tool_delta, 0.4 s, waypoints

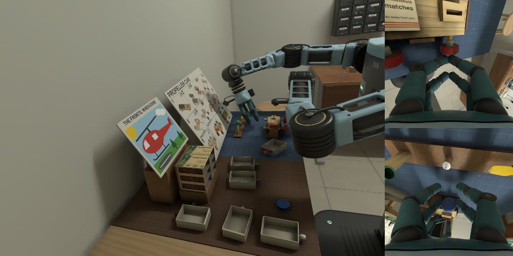R 214 407 913, 33 91 -26, 27 17 95, 25, tips 19 -21 131, 19 21 131, -19 21 131, -19 -22 131. L 375 409 856, 16 87 47, 28 -50 82, 0, tips 19 5 130, 19 -8 130, -19 -6 130, -19 7 130. Base. Camera 450, -6 41 91, 99 14 0

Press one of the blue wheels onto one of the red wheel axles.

R498501512502495504499t500501501i500500500m500495499r500504499 L499501500500500500500t500496500i500505499m500503498r500497498 B500499500
